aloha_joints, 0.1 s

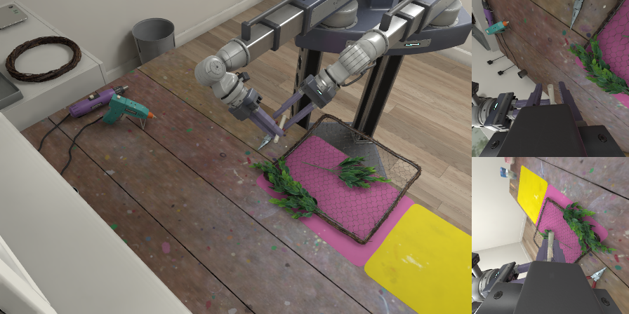R joints 44 101 91 46 -107 -16, 540 -412 228, 26 70 -66, -23 -62 -75, 9. L joints -45 61 94 29 -53 -157, 481 -389 221, 16 -70 -69, 26 71 -66, 34. Torso joints 698. Camera 1238 -536 959, -65 2 -76, 2 100 0
[-0.783, 0.061, 0.094, 0.507, -0.917, -2.733, 0.42, 0.761, 0.101, 0.091, 0.802, -1.876, -0.283, 0.12, 0.698]

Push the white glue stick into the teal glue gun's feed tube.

[-0.783, 0.061, 0.094, 0.506, -0.917, -2.731, 0.00, 0.761, 0.101, 0.091, 0.802, -1.876, -0.283, 0.00, 0.698]
